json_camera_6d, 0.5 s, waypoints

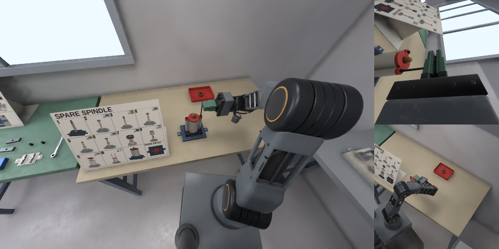R 81 -80 539, -99 8 -6, 0 -59 -81, 4. Base. Head 5 54. Camera 633, 0 -59 -81
{"arm": {"position": [0.081, -0.080, 0.539], "rotation": [0.100, 0.806, -0.584, -0.004, -0.586, -0.810], "gripper": 0.004}, "base": [0.000, 0.000, 0.000], "head": [0.090, 0.946]}

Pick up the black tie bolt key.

{"arm": {"position": [0.082, -0.078, 0.541], "rotation": [0.101, 0.806, -0.584, 0.003, -0.587, -0.810], "gripper": 0.000}, "base": [0.000, 0.000, 0.000], "head": [0.089, 0.945]}
